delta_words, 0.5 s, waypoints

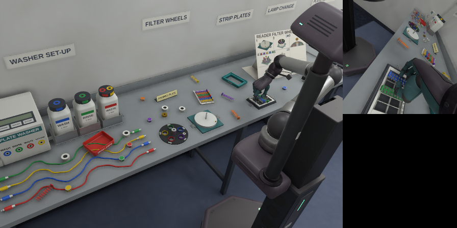R 576 976 1337, 5 100 -2, -88 3 -48, 5, tips 17 32 107, 18 60 108, 6 45 63, -10 43 56, -22 42 51. Base. Camera 1007, 4 64 76, 100 -6 0

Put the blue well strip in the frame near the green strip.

R down 10 cw 2 close 5t501506496i501492497m500499500r500500500l500500500 B500500500
